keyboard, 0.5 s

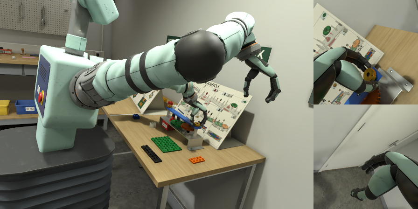R 314 124 595, 0 100 0, 90 0 -43, 46, tips 13 10 105, 20 68 106, 5 69 106. L 233 347 889, 0 100 1, -95 0 -30, 30, tips 12 -17 104, 20 -60 105, 5 -61 105. Base. Camera 466, 4 30 95, 99 -13 0

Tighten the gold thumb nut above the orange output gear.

L> s1
